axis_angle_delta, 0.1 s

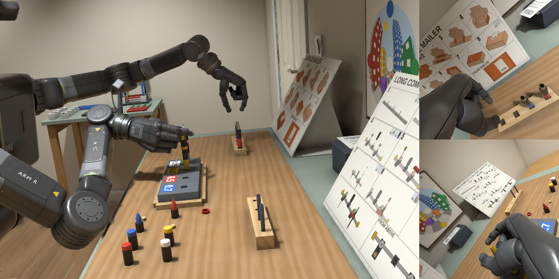R 503 38 138, 91 30 -28, 32 -95 1, 8, tips 15 30 124, 16 63 125, 6 43 74, -10 40 66, -21 39 59. L 644 334 137, 0 0 -100, -100 0 0, 13, tips 15 -27 125, 15 -67 125, 6 -43 74, -10 -40 66, -21 -39 60. Base. Camera 581 -996 371, -2 97 -24, 100 0 -10

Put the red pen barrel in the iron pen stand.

right position: 0.2 -0.5 5.4; rotation: -0.63 0.50 0.60 8.4; gripper: 0.3; thumb: 0.0 0.5 -0.1; index: 0.1 -0.7 -0.2; middle: 0.0 0.1 0.0; ring: 0.0 0.0 -0.1; little: 0.0 0.0 0.0
left position: -0.1 -4.4 -0.7; rotation: 0.95 0.17 0.28 0.1; gripper: 1.3; thumb: 0.0 0.0 0.0; index: 0.0 0.0 0.0; middle: 0.0 0.0 0.0; ring: 0.0 0.0 0.0; little: 0.0 0.0 -0.1
base: 0.0 0.0 0.0
